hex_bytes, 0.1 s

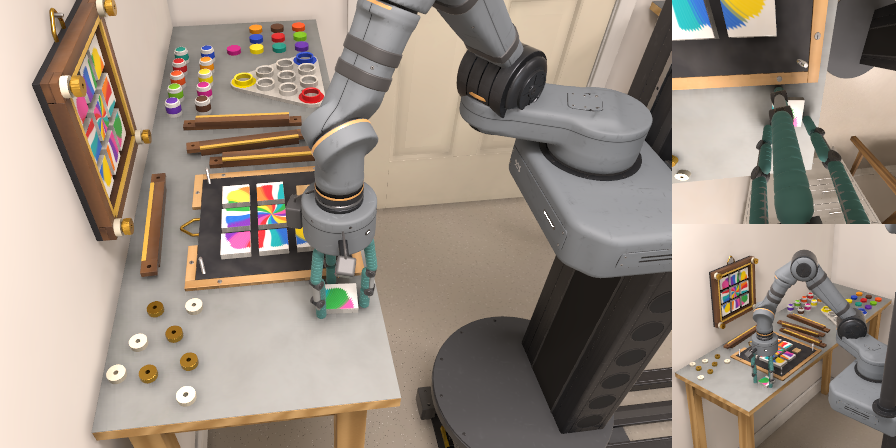R 5 681 556, 0 100 -1, 67 0 74, 64. Camera 700, 0 69 72, 100 0 0

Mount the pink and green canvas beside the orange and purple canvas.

806800802800800800801
